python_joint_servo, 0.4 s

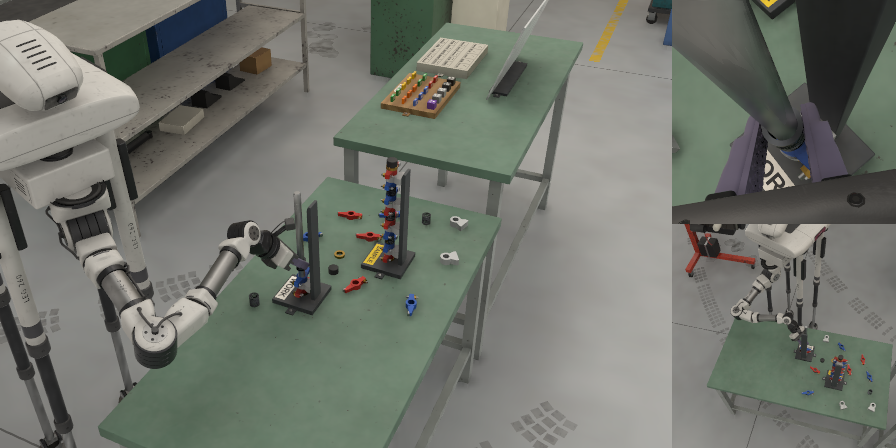R joints 13 72 -92 129 -131 63 38, 487 450 123, 11 70 -71, 99 -15 0, 27. Torso joints 580. Base. Camera 1702 -541 1354, -60 55 -58, 69 73 -2
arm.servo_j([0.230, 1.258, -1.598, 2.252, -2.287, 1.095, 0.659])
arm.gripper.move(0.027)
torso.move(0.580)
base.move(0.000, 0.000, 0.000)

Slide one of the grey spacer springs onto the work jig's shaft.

arm.servo_j([0.241, 1.222, -1.651, 2.236, -2.343, 1.068, 0.650])
arm.gripper.move(0.037)
